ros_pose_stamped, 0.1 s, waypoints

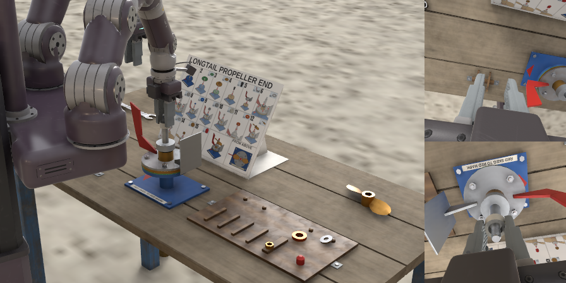R 378 152 208, 0 1 -100, -26 96 1, 27. L 401 414 307, 0 0 -100, 26 -96 0, 30. Base. Camera -368 -1420 945, 45 79 -42, 87 -50 0
right_pose: {position: {x: 0.3778, y: 0.1522, z: 0.2078}, orientation: {x: -0.133, y: 0.991, z: 0.004, w: 0.003}}
right_gripper: {position: 0.0270}
left_pose: {position: {x: 0.4014, y: 0.4141, z: 0.3070}, orientation: {x: -0.991, y: -0.132, z: -0.001, w: 0.000}}
left_gripper: {position: 0.0302}
base: {forward: 0.0000, left: 0.0000, turn_left: 0.000}

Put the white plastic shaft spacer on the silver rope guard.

right_pose: {position: {x: 0.3772, y: 0.1520, z: 0.1810}, orientation: {x: -0.130, y: 0.991, z: 0.008, w: 0.005}}
right_gripper: {position: 0.0000}
left_pose: {position: {x: 0.4016, y: 0.4144, z: 0.3068}, orientation: {x: -0.991, y: -0.132, z: -0.004, w: 0.002}}
base: {forward: -0.0001, left: -0.0006, turn_left: 0.001}
